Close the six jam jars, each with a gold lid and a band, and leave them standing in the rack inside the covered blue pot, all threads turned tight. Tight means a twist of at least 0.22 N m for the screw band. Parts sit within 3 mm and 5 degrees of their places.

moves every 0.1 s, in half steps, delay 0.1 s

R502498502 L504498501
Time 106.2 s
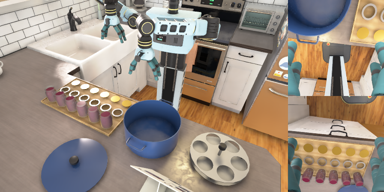C540 R455609516500600500592500462112t519434631i519566631m481566631r481434631e431567587 L502618435500600500407500537112t519566631i519434631m481434631r481566631e573574461

B502503499
B507510497
B514520495
B521531492
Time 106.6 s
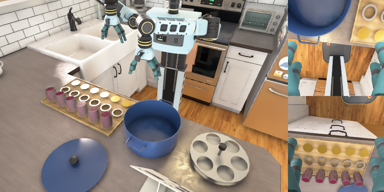C540 R456609514500600500592499461112t519434631i519566631m481566631r481434631e434567584 L503617432500600500408501538112t519566631i519434631m481434631r481566631e575574456

B527539490
R511498492 B532546488
B535550487
L499500504 B537552486
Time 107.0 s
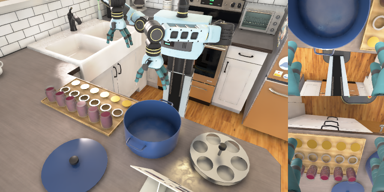C540 R469609496500600500591500458112t519434631i519566631m481566631r481434631e448566568 L512618412500600500409500541112t519566631i519434631m481434631r481566631e584574436

B537552486
B535551487
B532547488
B529541489
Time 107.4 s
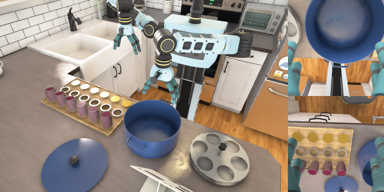C540 R479609479500600500589500455112t519434631i519566631m481566631r481434631e459567554 L519618394500600500411500545112t519566631i519434631m481434631r481566631e591574418

B523533491
B517524494
B510514497
hold
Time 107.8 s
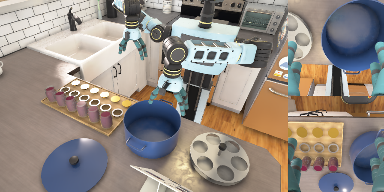C540 R487608466500600500588500453112t519434631i519566631m481566631r481434631e469568541 L525618380500600501412500547112t519566631i519434631m481434631r481566631e598574400

hold
hold
R500500502
hold
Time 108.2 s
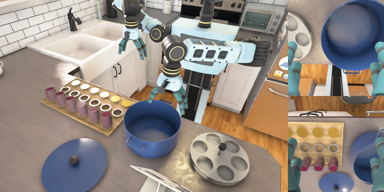C540 R485609468500600500588500453112t519434631i519566631m481566631r481434631e469567540 L524617382500600500412500547112t519566631i519434631m481434631r481566631e598574400

hold
hold
hold
hold
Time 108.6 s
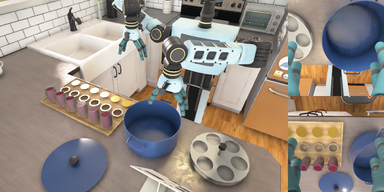C540 R486609467500600500588500453112t519434631i519566631m481566631r481434631e469567540 L524618381500600500412500547112t519566631i519434631m481434631r481566631e598574400

hold
R500500500500496500500
R496502501498488500500e498506502
R488506504498476498500e497514509
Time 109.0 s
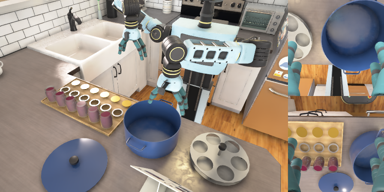C540 R485609467500600500589500454112t519434631i519566631m481566631r481434631e469567540 L524618381500600500412500547112t519566631i519434631m481434631r481566631e598574400

R479510507496464499500e496522515
R471516508493450497500e494528517
R467522509493436497500e493534517
R465528507492422499500e490542516
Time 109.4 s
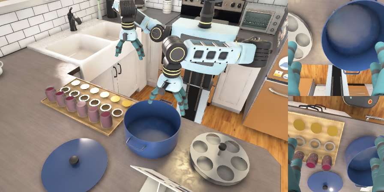C540 R481611468503600497598497479112t519434631i519566631m481566631r481434631e468573543 L524617381500600500412500547112t519566631i519434631m481434631r481566631e598574400

R466534505492410499500e486550514
R468542503490396500500e483560511
R471548498488386502500e482562503
R477554493488376504500e481562495
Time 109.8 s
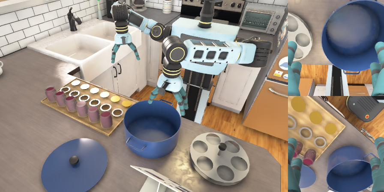C540 R475618468507600494594496533112t519434631i519566631m481566631r481434631e466582545 L524618381500600500412500547112t519566631i519434631m481434631r481566631e598574400

R486556486489368506500e478562485
R493558481489362506500e474564476
R500556474489358508500e473562468
R506554471489356510500e476554461
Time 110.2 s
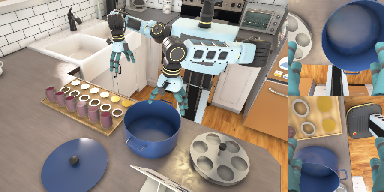C540 R472627465510599493545502589112t519434631i519566631m481566631r481434631e462592542 L524618381500600500412500547112t519566631i519434631m481434631r481566631e598574400

R509550468492358511500e477548457
R511546468492364513500e479540455
R513540468494372513500e483528454 Le498498502
R514536470496382513500e483520456
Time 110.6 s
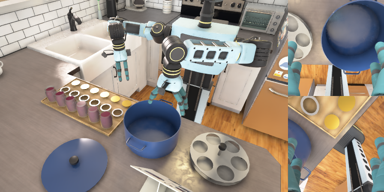C540 R473635460508600496468506595112t519434631i519566631m481566631r481434631e458599535 L524618381500600500412500547112t519566631i519434631m481434631r481566631e598574400

R512528474500394512500e487510457 Le496502503
R511522478502408512500e486506462
R509516482501426510500e490502471
R508512487501444508500e492500475
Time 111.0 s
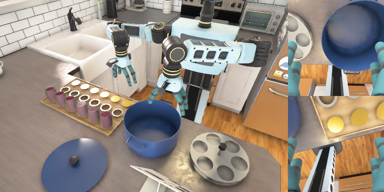C540 R474640456503600499426503567112t519434631i519566631m481566631r481434631e457600530 L524618381500600500412500547112t519566631i519434631m481434631r481566631e598574400

R507506493501464506500
hold
R504500499
hold
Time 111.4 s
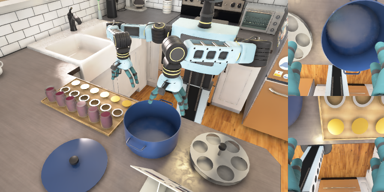C540 R475641454500600500414500551112t519434631i519566631m481566631r481434631e456600527 L524618381500600500412500547112t519566631i519434631m481434631r481566631e598574400

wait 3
R504498501
R505498503
hold
R504498501
R504498501
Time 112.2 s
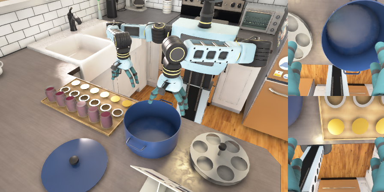C540 R475641455500600500414500551112t519434631i519566631m481566631r481434631e456600527 L524618381500600500412500547112t519566631i519434631m481434631r481566631e598574400

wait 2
L518506499t500489500i500511500m500511500r500489500
L536516497t500488500i500512500m500512500r500488500
L563530490t500489500i500511500m500511500r500489500
L585542487500502500500t500489499i500510499m500510499r500489499
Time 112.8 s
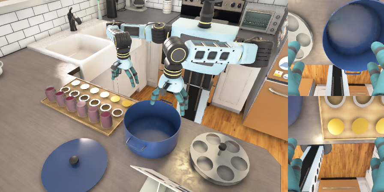C540 R475641455500600500414500551112t519434631i519566631m481566631r481434631e456600527 L526619381500600500412500547100t519558632i519441632m481441632r481559632e600574399

L603552484t500489500i500511500m500511500r500489500
L613556485t500488500i500511500m500511500r500489500
L619560486502502500500t500488500i500512500m500512500r500488500
L621560486t500488500i500511500m500511500r500488500
